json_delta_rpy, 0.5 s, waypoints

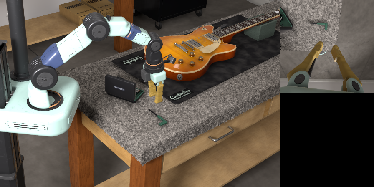R 410 170 157, 9 9 -99, 54 -84 -3, 27. Camera 460 -1216 1080, -6 83 -55, 99 11 4

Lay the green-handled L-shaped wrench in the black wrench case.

{"arm": {"position": {"x": 30.1, "y": 38.9, "z": -98.6}, "rotation": {"roll": 1.1, "pitch": -4.4, "yaw": 12.0}}}
